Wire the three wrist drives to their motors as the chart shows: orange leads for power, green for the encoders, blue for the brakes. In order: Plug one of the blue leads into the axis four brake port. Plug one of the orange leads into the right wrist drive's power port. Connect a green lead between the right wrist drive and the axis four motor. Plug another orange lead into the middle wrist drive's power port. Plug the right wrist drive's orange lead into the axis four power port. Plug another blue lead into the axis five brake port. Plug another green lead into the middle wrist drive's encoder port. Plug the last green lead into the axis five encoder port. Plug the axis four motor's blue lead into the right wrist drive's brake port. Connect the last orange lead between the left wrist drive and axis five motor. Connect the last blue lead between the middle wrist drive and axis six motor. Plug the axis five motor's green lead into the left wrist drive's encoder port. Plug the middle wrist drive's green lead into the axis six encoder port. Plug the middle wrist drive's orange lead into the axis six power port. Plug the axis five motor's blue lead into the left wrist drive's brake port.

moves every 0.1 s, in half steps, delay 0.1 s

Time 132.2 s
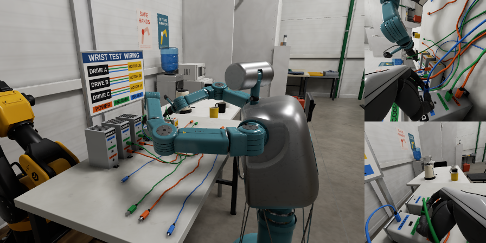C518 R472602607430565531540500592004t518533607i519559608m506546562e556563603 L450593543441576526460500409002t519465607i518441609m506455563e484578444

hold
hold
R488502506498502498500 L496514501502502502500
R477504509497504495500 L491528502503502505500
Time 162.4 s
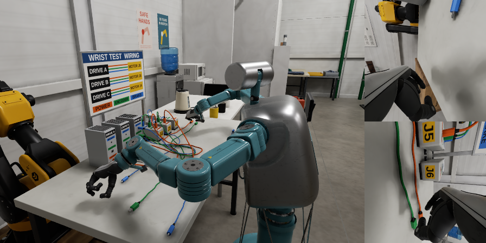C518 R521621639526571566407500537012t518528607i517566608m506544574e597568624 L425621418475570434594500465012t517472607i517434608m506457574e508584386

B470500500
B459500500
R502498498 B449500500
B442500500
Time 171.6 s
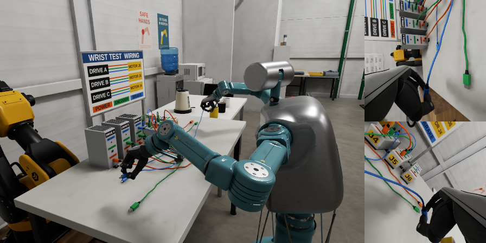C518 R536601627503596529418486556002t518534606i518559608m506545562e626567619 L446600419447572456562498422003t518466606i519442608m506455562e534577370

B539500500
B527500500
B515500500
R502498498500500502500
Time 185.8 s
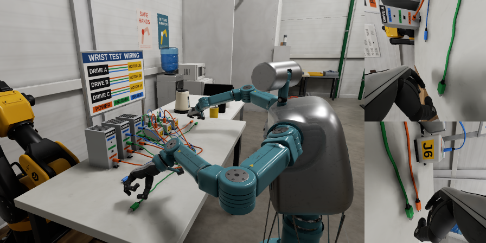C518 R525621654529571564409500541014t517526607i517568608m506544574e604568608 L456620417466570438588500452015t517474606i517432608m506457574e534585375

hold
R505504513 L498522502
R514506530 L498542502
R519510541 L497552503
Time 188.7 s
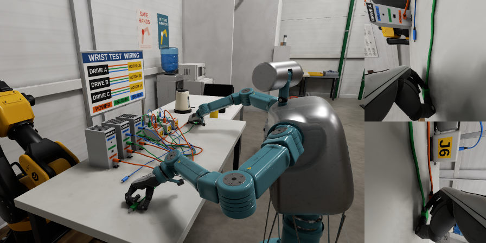C518 R525632654529571565408500540007t518531606i518563608m506544574e602573608 L456632418466570438588500452008t517470606i518438608m506457574e533589376

Rt500502500i500495500 Lt501498500i501505500
Rt500503500i500497500 Lt500501500i500501500
Rt501505498i501495497m500500499 Lt501495497i501506497m500500499
Rt501511494i502489493m500500497 Lt501488494i502512493m500500497
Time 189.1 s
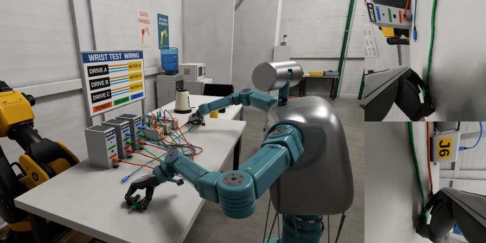C518 R525632654529571565408500540004t517533606i518560608m506544574e602573608 L456632418466570438588500452005t517469606i518441608m506457574e533589376

Rt502516490i503484489 Lt502483491i503516490
R502490500500502502500t502516491m500500497 L500494498500502498500m500500497
R502468500497504505500t502517491i503482490m500500497 L500478500500504498500t502482490i504518489m500500497
R503446495495510515500t502515493i501483491m500500497 L501458504500510500500t502484492i502517490m500500497
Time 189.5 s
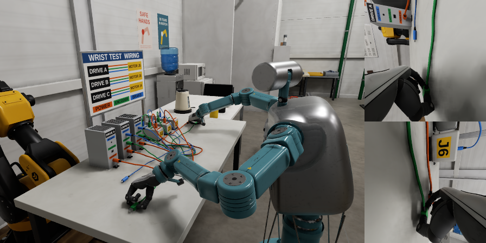C518 R525629654528572564409499541003t518533606i521560608m506544570e603572609 L456630418466571438587500451003t518467606i520441608m506457570e534588375

R509438479490516525500t501511495i500487493m500500497 L504444509500518500500t501488495i501513493m500500497
R514440466490520528500t501507496i500491495m500500497e531474509 L507442516500526500500t501493496i502509495m500500497
R517448461489522530500m500500497e529478508 L511450525500528498500i502509495m500500497
R518456457487524530500t501509495i502490494m500500497e531482507 L512456529500528498500m500500497
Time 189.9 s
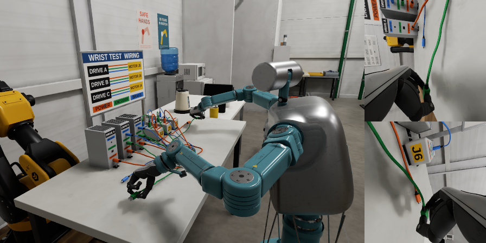C518 R527617648521581555417485553003t518533606i518559608m506544566e610568611 L457619421456571445578499437003t518467606i519441608m507457566e537584372

R520460455487524532500t501511494i502488493m500500497 L513460532500528498500m500500497
R519458451487522532500t501513493i502486492m500501498 L513460532500528498500
R521460451487522530500t501515492i503485491 L513462534500528498500m500499499
R519460453487522530500t502517490i504483489m500501499 L513462536500528498500
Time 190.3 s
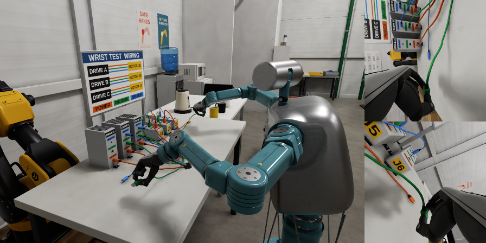C518 R531609637509589545432473568004t518533606i518559608m506545563e616566612 L459611429447572455564498423004t518467606i519441608m507456563e538581371

R519460453487522530500 L513462536502528498500
R519460451487522530500 L515462534502528498500
R519460451489522530500 L514464536500530498500
R519460453489524530500 L512470538500530498500
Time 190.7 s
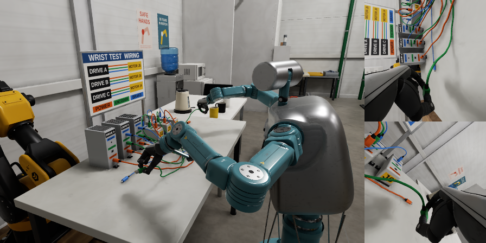C518 R535601627495593536450466580004t519533606i518559608m506545563e620565613 L462603436440573467546498411004t518467606i519441608m507456563e538580371

R515462452487524530500 L512474539500528498500
R509466451487522530500e495486497 L511478541500528498500m500499499
R501472451487522532500e489486495 L511480543500528498500
R490478453487522532500t501516491i504484490e477490493 L510486545500528498500
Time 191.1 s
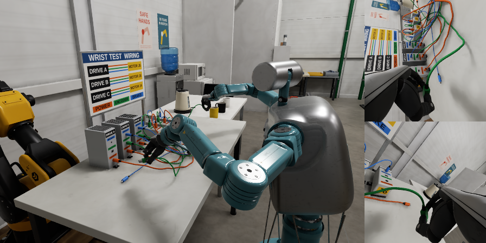C518 R536594617479593530472465589004t519533606i518559608m506545563e619563612 L464598446435574480527498404004t518467606i519441608m506455563e536580373

R482482453487522530500t500512494i502487493m500500499e465494490 L512490548502528498500
R473490455487522530500t500507496i502491495e454494486 L509494549502528498500
R464496457487522530500 L507500551500528498500e479500520
R456504466487522530500 L505502550500528498500
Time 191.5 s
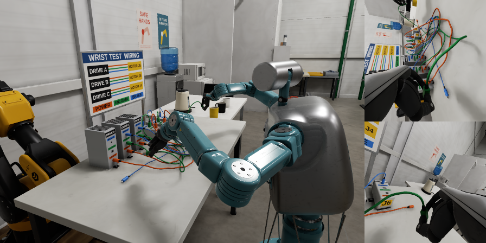C518 R530591607463589526494470595004t518533607i518559608m506545562e611561610 L466597457433574494507499400004t518467606i519441608m506455562e532580376

R454506477489522532500m500500501 L502502548500528498500
R453510490489522532500t500509495i502489494 L498506547500530498500
R452514502489522532500t500511494i502488492 L492510545500528498500
R454518512489522532500t501513493i503486491 L486510544502528498500t501492496i501510494
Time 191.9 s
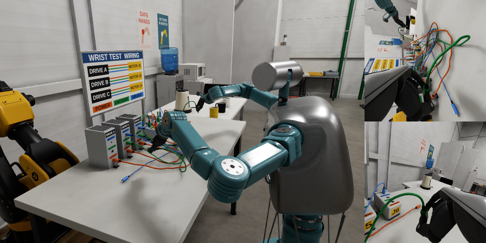C518 R520593604448581526516479596004t518533606i518559608m506545562e601564607 L466598467435575508486499401004t518467606i519441608m506455562e527581382

R455520525489520532500t501515492i503485490 L481512541502528498500
R459526538489520532500t502516491i504483489 L471518539500528498500
R464530549489522532500t502517490i504482488 L463524539500528500500t501490495i502512493
R475532556490518526500t502515491i503484489e500522502 L459524538500524500500t501488494i503514492
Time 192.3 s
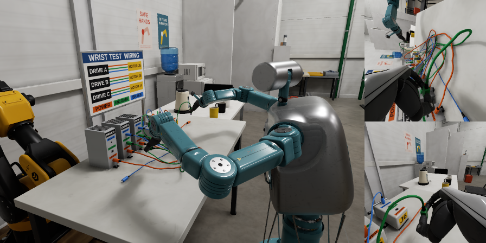C518 R511597612435570529534493594004t518533606i518559608m506545563e598571606 L460602476439576522466500406005t518467607i519441608m506455562e521584391

R490530555492512519500t502517490i504482488 L464520531500514500500t501486492i503515490
R501522543495506511500 L477512521500506500500t501484491i504517489
R501510521t501516491i504484489 Lt501482490i504518488
Rt501512494i503487492m500500499 Lt500486493i503515491
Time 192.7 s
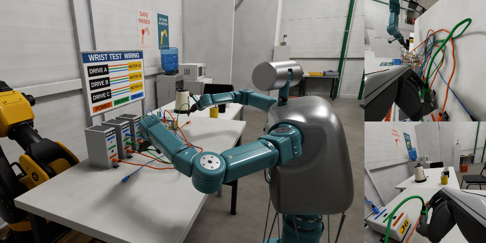C518 R509602620430565530540500592004t518533606i518559608m506545563e600573607 L455605481441576526460500409005t519467607i518441608m506455562e518585398

Rt500507496i502491495 Lt500490495i502511493m500500499
Lt500493496i502509494
hold
Rm500500501 Lm500500501
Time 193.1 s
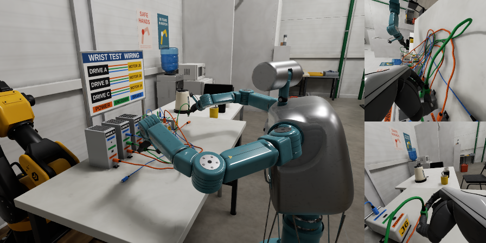C518 R509602620430565530540500592004t518533606i519559608m506545562e600573607 L455604481441576526460500408004t518467607i519441608m507455562e518585398

L498500500
R498500502
L498500502
R500500500
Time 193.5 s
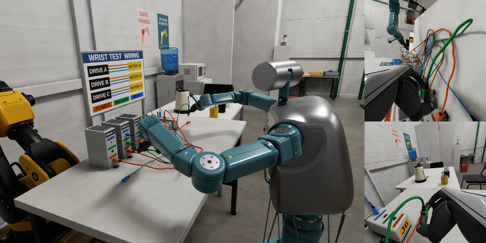C518 R509602621430565530540500592004t518533606i519559608m506545563e600573607 L455605481441576526460500408004t518467606i520441608m506455563e518585398

L500500500
hold
hold
B502500500
B510500500
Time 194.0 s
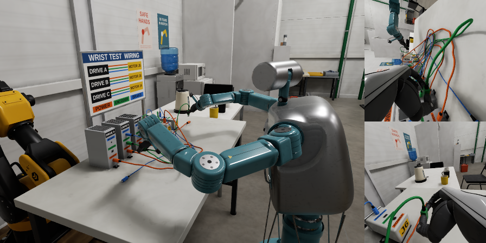C518 R509602620430565530540500592004t518533606i519559608m506545563e600573607 L455605481441576526460500408004t518467606i520441608m506455563e517585398

B524500499
B538501499
B548501499
B550501499
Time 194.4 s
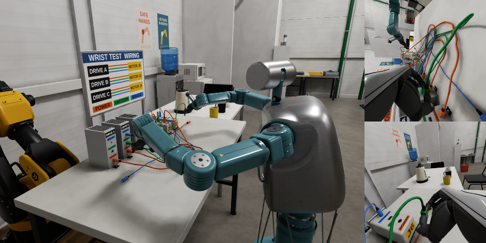C518 R498602625430565530540500592004t518533606i519559608m506545563e586573613 L444605486441576526460500408004t518467606i520441608m506455563e504585404

B544501499
B531501499
B514500500
hold
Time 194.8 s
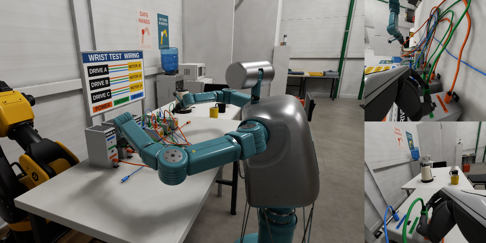C518 R482602633431565531540500591004t518533606i519559608m506545563e573573618 L427605493441576526459500409004t518467606i520441608m506455563e490585410

hold
hold
hold
hold
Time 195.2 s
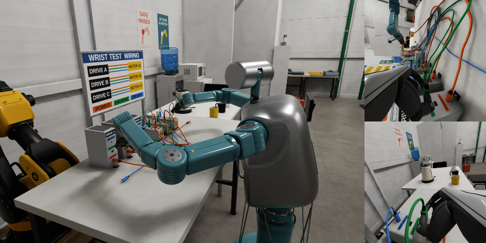C518 R483602632430565531540500592004t518533606i519559608m506545563e574573618 L428605493441576526460500409004t518467606i520441608m506455563e491585409

hold
R489502504500500498500 L498512500503500503500
R475506511499502496500 L494528501505500505500
R464508514499504496500 L489542502508500508500
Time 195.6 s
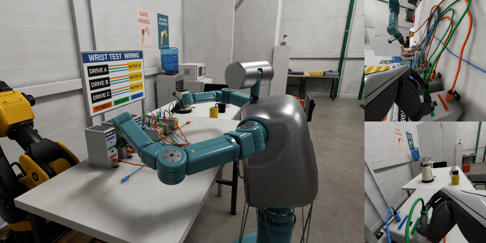C518 R482602633431565531540500591004t518533606i519559608m506545563e572574617 L428606493440575527460501409004t518467606i520441608m506455563e492587409

R457508517499504494500 L487544503510500508500
R455510519499504494500 L482534506509500506500
R457512517499502496500t501508496i501490494 L477518509
R471520512t501510495i502488493 L479506510
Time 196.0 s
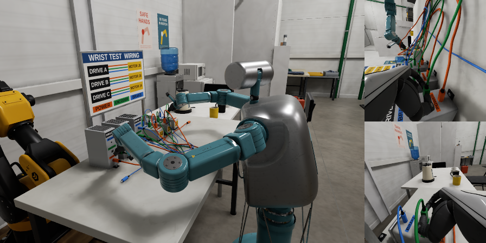C518 R473604636435569532543499590004t518533606i519559608m506545563e563575612 L424614494436570532459504409004t518467606i520441608m506455563e492592409

R486524507t502512494i503487492 L487500505
R496520501t502511494 L491498504
R498514500t501507497i500491495m500500499e497500497 L491498504
R500512500
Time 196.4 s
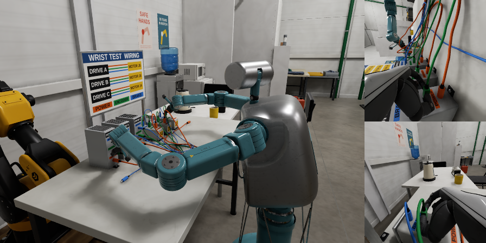C518 R470608638435569532543499590004t518533606i523559608m506545563e561576610 L422614495436570532459504409004t518467606i520441608m506455563e491592412

R500512500t501508496i499491494 Lt501492496i500510494
R500514500t501510495i502489493m500500501 Lt501490495i500512493
Rt500512494i502487492 Lt502488494i502514492
Rt500514493i502486491 Lt502486493i504515491
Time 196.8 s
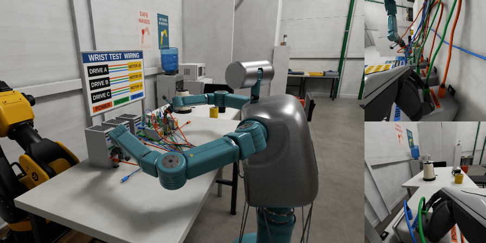C518 R470609638435568532543499590004t520533606i519559608m506545562e562576610 L422614495436570532459504409005t518467606i518441608m506455563e491592412

Rt500516492i503484491 Lt502484492i504517490
Rt500517491i504483490 Lt502483491i504518489
Li504518488
Ri503483489
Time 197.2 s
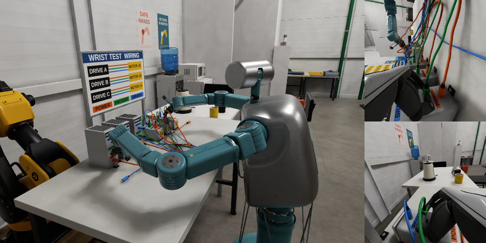C518 R470609638435568532543499590004t520533606i518559607m506545563e562576610 L422614495436570532459504409005t518467607i518441608m506455563e491592412

hold
hold
R500500502
R500492500
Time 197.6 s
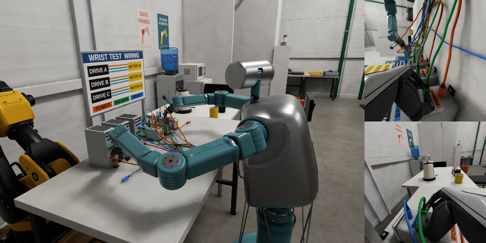C518 R470609637435569532543499590004t520533606i519559608m506545563e562576610 L421614495436570532459504409005t519467607i519441608m506455563e491592412

R500484500
R500478500t500514493i502486491m500500499
Rt499509496i501489494
Rt499507496i501491495
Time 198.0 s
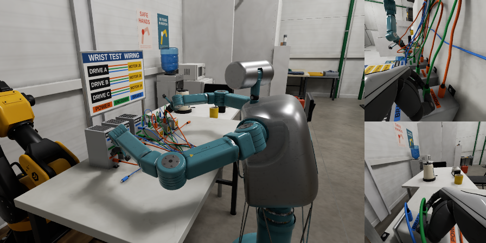C518 R470606638435569532543499590004t519533606i518559608m506545562e562575611 L421614495436570532459504409005t519467607i519441608m506455563e491592412

R498500500
hold
hold
hold
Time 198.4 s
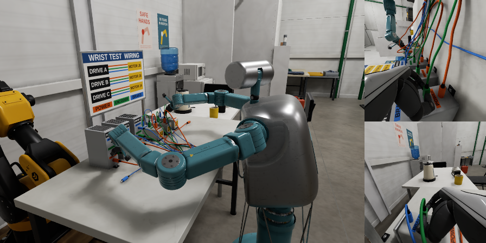C518 R470606637435569532543499590004t518533606i518560608m506545562e562575610 L421614495436570532459504409005t519467607i519441608m506455563e491592412

R500500500
hold
hold
hold
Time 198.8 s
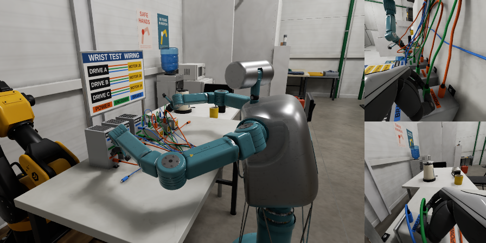C518 R470605637435569532543499590004t518533606i518560608m506545562e562575611 L421614495436570532459504409005t519467607i519441608m506455563e491592412

hold
hold
R500504502497502493500
R500506502493502486500
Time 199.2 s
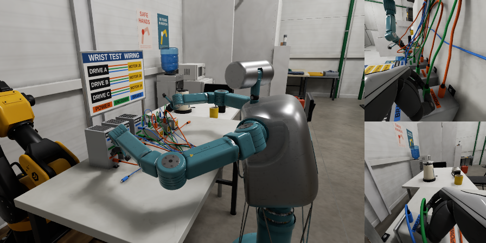C518 R470606638436570532543499590004t518533606i518560608m506545562e561575610 L421614495436570532459504409005t519467607i519441608m506455563e491592412

R498508500492502488500
R500510500496502491500
R500512500
R500510500
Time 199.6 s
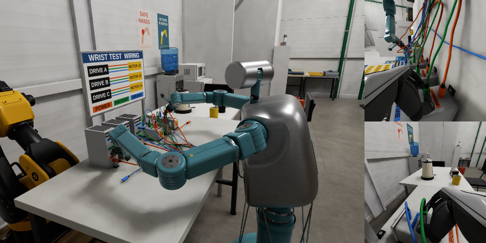C518 R471608638442575530544499590004t518533606i518560608m506545562e559575608 L421614495436570532459504409005t519467607i519441608m506455563e491592412

R498512500
R500510500
R500508500
hold
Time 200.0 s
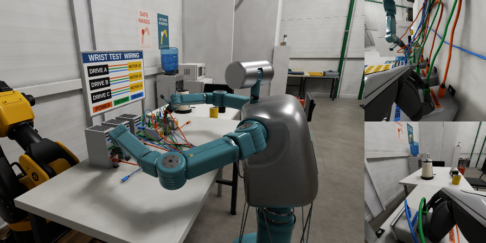C518 R471609637441575530544499590004t518533606i518560608m506545562e559575609 L421614495436570532459504409005t519467607i519441608m506455563e491592412

R498504502498500500500t500509496i502489493m500500501
Rt501511495i503487492
R500504500t501512494i503486491
Rt501514493i503484490
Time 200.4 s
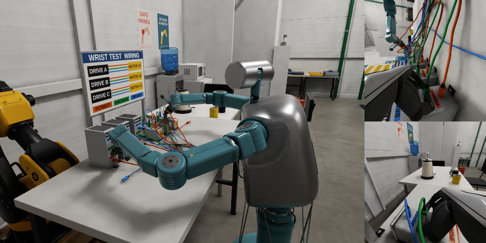C518 R471609637441576529544499590004t518533606i521559608m506545563e559575608 L421614495436570532459504409005t519467607i519441608m506455563e491592412

Ri501485491
Rt500511495i500488493m500500499
Rt501513494i503486492
Rt501515492i503484490 Lt500483491
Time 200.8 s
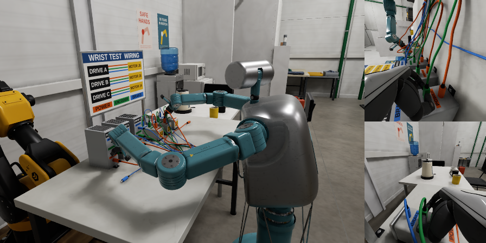C518 R471609638441575530544499590004t518533606i518559608m506545562e559575609 L421614495436570532459504409005t519467607i519441608m506455563e491592412

R498508500t502522486i505478483m500500501 L492502500t502476484i506524481
R498518500t503527482i506475479 L484500500500502500500t502473482i506526479
R496524499t503528481i505473478 L479500503t502472481i506527478
R496528499 L475500503500502500500
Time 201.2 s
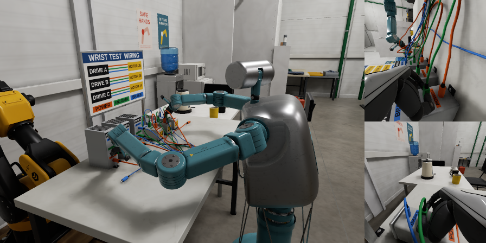C518 R471610637441575530544499590004t518533606i519559608m506545563e559576608 L420614496437570533458504409004t519467606i519441608m506455563e490592414

R497528497i506473478 L477500503
R495532497 L473500502500500500500
R495534497e496504499 L475502501t503472480i506527479
L480500500500498500500
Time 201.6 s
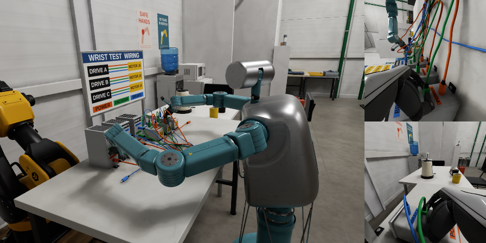C518 R471612637441575530544499590004t518533606i519560608m506545563e559577608 L419614496438571534456504410004t519467606i519440608m506455563e489592416

L480502500500498500500
hold
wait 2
R498510500497500497500 L492500498
R500496500495500497500 L502500498
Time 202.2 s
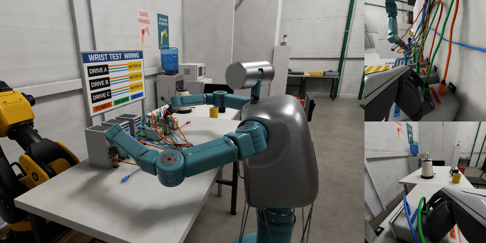C518 R471612637441575530544499590004t518533606i519560608m506545563e559576609 L419614496438571533456504410004t519466606i519440608m506455563e489592416

R500494500496500499500 L504500499
R500494500t504528480i506473479
Rt504525482i506475481m500500499 L502500498t503475482i506526481
Rt503523484i505477483 Lt503473479i507528478
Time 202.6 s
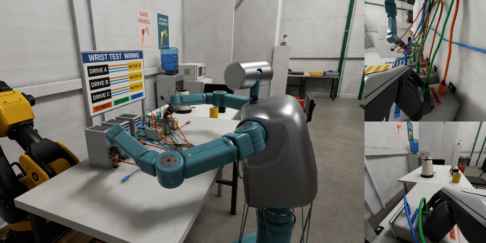C518 R471612637442576528544501590003t518533607i518560609m506545563e559576609 L419614496438571533457504410004t519466607i518440609m506455563e490592415

Rt504526481i506475480
Rt504528479i507473478 Lt503472479
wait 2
R500498498t502516491i503484491 L500500500t501484491i503516491
R500502498t500499500i500499500 L496500501t500500499i500501500
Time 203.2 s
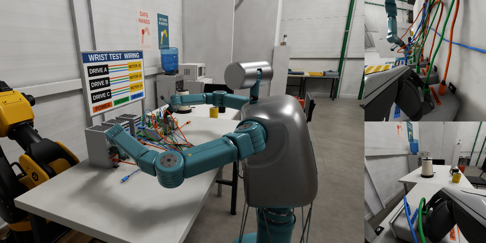C518 R471611637441576528544501590003t518533607i518559609m506545562e559576609 L419613496438571533457504410004t519467607i518441609m506455563e490592415

Ri500501500 Lt500501500i500499500
Rt500498500i499502500 Lt500502500i499498500
R505504497t500498499i499502499 L498494500t500503500i500498499
R512500494t500497500i499503499 L500488500t499503500i499497499
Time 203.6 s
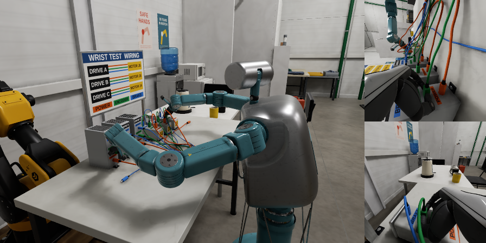C518 R471611637441576528544501590007t517531607i518562609m506545562e560576609 L419613496438571533457504410007t519469607i518438609m506455563e489592415

R523484491t500493501i499508498m500499504 L509480496t499505500i499493499m500501504e503484488
R532464485t500495500i500506499m500498507 L521474488500498500500t499503500i499495500m500502507
R548440478m500499508 L531464480500494500500i500498499m500502507
R559424474m500499507 L536462475500488500500m500500506
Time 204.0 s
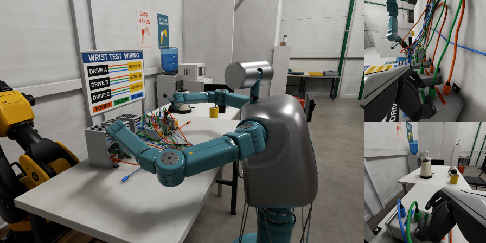C518 R477605634441576528544501590015t517526607i517568608m506543569e565573613 L423608494437571532459504409013t518473607i517433608m506457569e491588411

R560410481m500500505e542456522 L532470476500482500500m500500505
R558408488501498496500e541454517 L521480478500478500500
R547422500503490486500e534458512 L513488480500474500500
R537442510506482475500m500500501 L511492480498474498500
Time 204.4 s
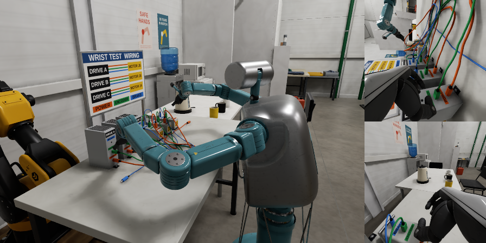C518 R489587631443577528542498591015t517525607i518568608m506543573e573564617 L427603489432571521474504404013t518473607i517434607m506457574e494585403

R528462514509476469500 L511494480498474498500
R523480517511476470500 L510496482500474500500
R518492518510476472500 L508496481500472500500
R516498520510476472500 L508498481500472500500
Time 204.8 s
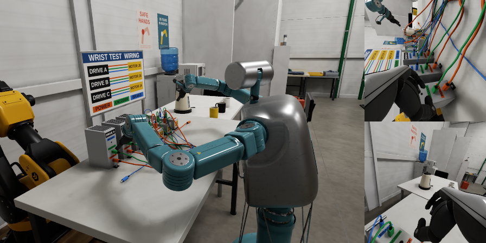C518 R495582635456586525524485596015t517525607i518568608m506543574e578560618 L429602484430571508493504400013t518473607i517434607m506457574e497584399

R518504520511476470500 L509498479498472500500
R518510520511476470500 L508500481498474500500
R519516525510476472500 L508502481500474500500
R519520527510476472500 L507504479500474500500
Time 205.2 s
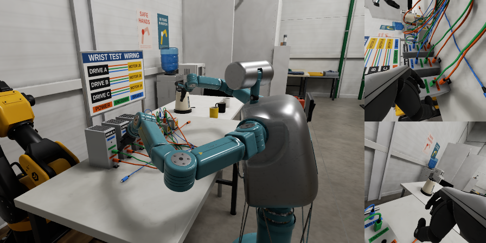C518 R499584639471592525502474597015t517525607i518568608m506543574e582560620 L431602479430571494512503401013t518473607i517434607m506457574e498583397

R519522527508476471500 L507504479498474500500
R519524525508476471500 L506504481498472500500
R519526527510476472500 L506508483500472500500
R519526527510476472500e523502507 L506510483500474500500
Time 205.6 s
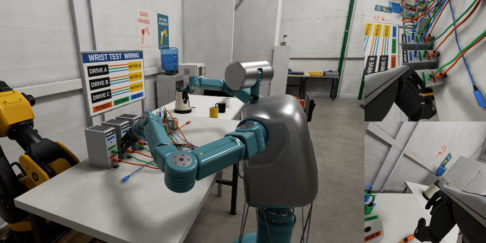C518 R504589645486595528479469593015t517525607i518568608m506543574e587562622 L432603475433571480532503405013t518473607i517434607m506457574e498584397

R517526524510476472500e519502506 L506510483498474500500
R518526522510476472500e517502506 L505510485498474500500e494498509
R515528524511478470500 L505512485498474500500
R516528522511478470500 L505510485500472500500
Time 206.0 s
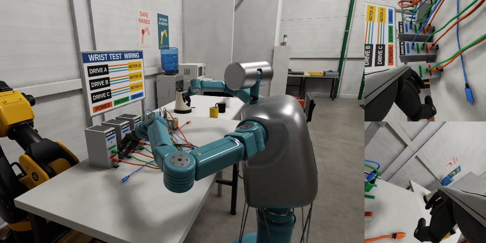C518 R508594650501594535458469585015t517525607i518568608m506543574e591562623 L434605471438571467549502413013t518473607i517434607m506457574e497584398

R514532520508476471500 L505516485500472498500
R514532520508476471500 L503516486498474500500
R514532520510476472500 L505518489498474500500
R513534517510476472500 L505520489498474500500
